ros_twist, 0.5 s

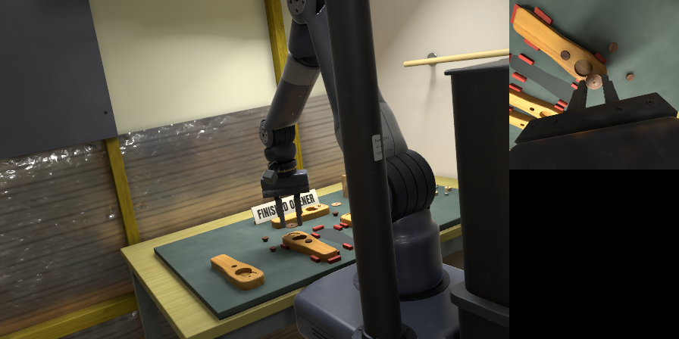R 412 0 73, 0 -1 -100, 57 82 -1, 30. Base. Camera -515 540 437, 88 -44 -20, -47 -87 -15

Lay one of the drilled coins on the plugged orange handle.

twist: {linear: {x: -0.001, y: -0.001, z: -0.011}, angular: {x: -0.01, y: 0.00, z: 0.00}}
gripper: {position: 0.000}
cmd_vel: {linear: {x: 0.000, y: 0.000}, angular: {z: 0.000}}
